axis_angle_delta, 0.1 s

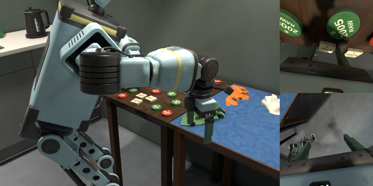R 336 -507 957, 0 0 -100, 0 -100 0, 110. L 281 338 778, -26 46 -85, -86 -51 -1, 62. Base. Camera -29 -1198 1442, 23 88 -42, 96 -27 -4

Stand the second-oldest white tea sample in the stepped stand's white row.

right position: 0.0 0.0 0.0
left position: 0.0 0.0 0.0; gripper: 3.6
base: 0.0 0.0 0.0
